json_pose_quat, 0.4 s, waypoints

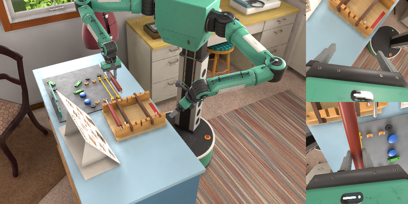R 470 -259 173, 0 0 -100, 86 -51 0, 27. L 562 244 238, -2 -53 -85, -100 4 1, 110. Base. Camera 1602 760 1267, -64 -41 -65, -54 84 0
{"right": {"position": [0.470, -0.259, 0.173], "rotation": [0.001, 0.870, 0.494, 0.000], "gripper": 0.027}, "left": {"position": [0.562, 0.244, 0.238], "rotation": [0.199, 0.668, -0.692, 0.188], "gripper": 0.110}, "base": [0.000, 0.000, 0.000]}

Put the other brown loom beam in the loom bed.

{"right": {"position": [0.449, -0.110, 0.174], "rotation": [-0.001, 0.874, 0.486, 0.001], "gripper": 0.000}, "left": {"position": [0.562, 0.245, 0.237]}}
